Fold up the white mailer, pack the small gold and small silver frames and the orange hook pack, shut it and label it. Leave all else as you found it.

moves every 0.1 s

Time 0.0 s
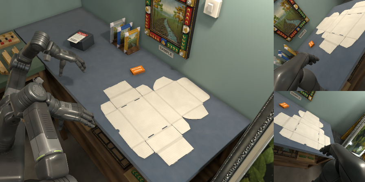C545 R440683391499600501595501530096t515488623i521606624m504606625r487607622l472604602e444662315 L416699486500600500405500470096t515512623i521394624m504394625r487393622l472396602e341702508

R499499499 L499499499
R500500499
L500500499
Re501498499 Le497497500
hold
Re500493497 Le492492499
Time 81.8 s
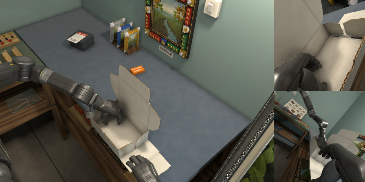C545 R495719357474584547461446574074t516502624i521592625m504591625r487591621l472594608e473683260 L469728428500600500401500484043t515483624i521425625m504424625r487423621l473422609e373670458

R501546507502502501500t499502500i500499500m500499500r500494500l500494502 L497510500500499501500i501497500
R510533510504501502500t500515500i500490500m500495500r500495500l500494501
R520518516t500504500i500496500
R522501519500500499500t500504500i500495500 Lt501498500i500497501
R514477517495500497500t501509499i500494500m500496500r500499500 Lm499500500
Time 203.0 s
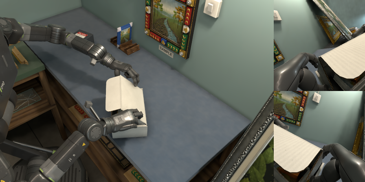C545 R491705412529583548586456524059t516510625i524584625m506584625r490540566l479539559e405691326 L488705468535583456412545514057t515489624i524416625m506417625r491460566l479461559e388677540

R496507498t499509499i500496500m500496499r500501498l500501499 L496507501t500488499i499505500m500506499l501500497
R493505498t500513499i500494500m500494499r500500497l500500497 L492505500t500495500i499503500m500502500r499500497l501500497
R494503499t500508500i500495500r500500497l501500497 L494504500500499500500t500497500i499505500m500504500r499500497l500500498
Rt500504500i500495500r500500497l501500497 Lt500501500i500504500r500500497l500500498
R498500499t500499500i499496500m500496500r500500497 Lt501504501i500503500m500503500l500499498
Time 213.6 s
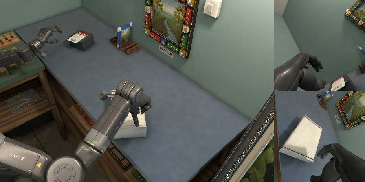C545 R499690404512598482518515597057t515511624i524583625m507583625r490540566l479539559e449659330 L384690558547550573473587458030t515476624i524431625m506431625r490460566l478461559e280696490

hold
hold
hold
hold
R498515508 L504512506t500498500i500501500m500501500
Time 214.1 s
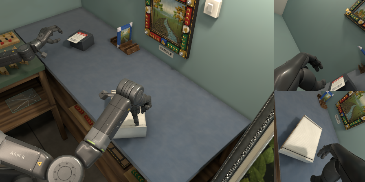C545 R499690405512598482518516597057t515511624i524583625m507583625r490540566l479539559e449659330 L385691559547550573473587458030t515476624i524431625m506431625r490460566l478461559e281696490

R497529516 L509526515t500494500i500504500m500504500
R497529516 L513537521e523518493
R499512508 L514536522t500495500i500504500m500504500e525516494
L513535521t500496500i500504500m500504500e527515495
L513532521500499500500t500496500i500504500m500504500e528512497
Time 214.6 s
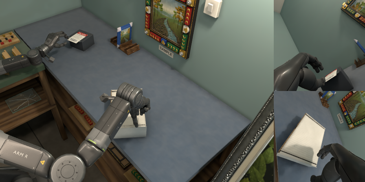C545 R498698410512598482518516597057t515511624i524583625m507583625r490540566l479539559e448663332 L391706568547550573473587458018t515469624i524436625m506436625r490460566l478461559e291703487

L515524523t500496500i500505500m500504500
L517513526t500496500i500505500m500504500
R500500500 L514504523t500496500i500505500m500504500
L509501516t500496500i500505500m500505500
L505499508t500496500i500505500m500505500
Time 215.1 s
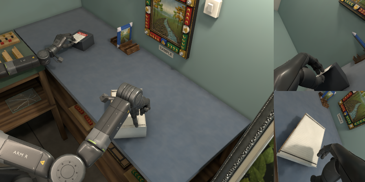C545 R499698410512598482518516597057t515511624i524583625m507583625r490540566l479539559e448663332 L397713578546550573473587458005t515463624i524444625m506442625r490460566l478461559e302705490

Lt500496500m500505500
Lt500497500i500499500m500502500
L499498500t501495498i499502499
L499491499t501491496i499504498m500502498r500500498l501500498
L498481498t501489496i498507498m499505497r500500497
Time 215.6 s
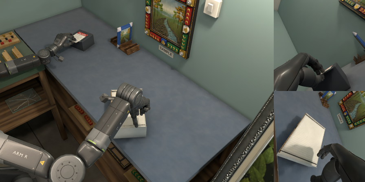C545 R498698409512598482518516597057t515511624i524583625m507583625r490540566l479539559e448663332 L398712579546550573473587458000t515459624i524446625m506445625r490460566l479460559e303705491

L496469495t501492497r500500497l501500497
L494459491r500500497e481486513
L493455489i499505498m500504498r500500497l500500498e478481518
L494458489t501498499i500503498m500502499r500500497l500500498e480480519
L496472493r500500497l500499498
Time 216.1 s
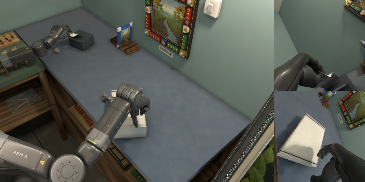C545 R498698409512598482518516597057t515511624i524583625m507583625r490540566l479539559e448663333 L396695576546550573473587458000t515458623i523448625m506447624r491460561l479460555e295698497

Li499502499r500500497l500499498
L499497499t500497499r500499498l500499498
hold
hold
Li500503499r499499499l500499499
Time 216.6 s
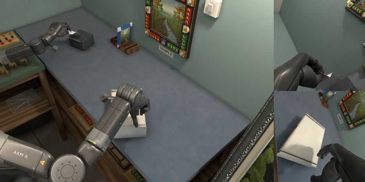C545 R498698410512598482518516597057t515511624i524583625m507583625r490540566l479539559e448663332 L395692575546550573473587458000t514458623i523447625m506447624r491460558l479459552e294697498

hold
R499498499 L499499500
Lr500499499
hold
R500499499 L499498499
hold
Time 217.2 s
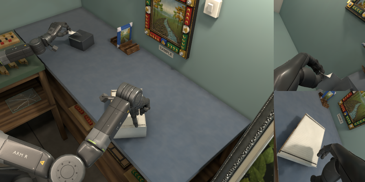C545 R498698409512598482518516597057t515511624i524583625m507583625r490540566l479539559e448663332 L395691575546550573473587458000t515458623i524448625m506447624r490458557l478458552e294697498

hold
L512497479500504500500
L525495459500508500500
L534493445500511500500e506505496
L535492445500511500500e509504498
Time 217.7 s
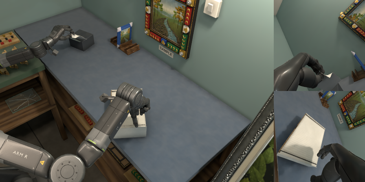C545 R498698409512598482518516597057t515511624i524583625m507583625r490540566l479539559e448663332 L403690563552550569470586460000t515458623i524448625m506447624r490458557l478458551e295698497

L534493446500511500500e511505499
L535494445500512500500e515507497
L535494445500512500500e517508497
L534493446500512500500e520508496
L533494446500511499500e522508496
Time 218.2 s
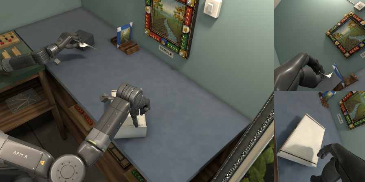C545 R498698409512598482518516597057t515511624i524583625m507583625r490540566l479539559e448663332 L421687534565550557462586467000t515458623i524448625m506447624r490458557l478458551e303702496

L534493446500511499500
L534493446500511500500
L534494446500512500500
L534495446500512500500e530507492
L534497445500512500500e531507491
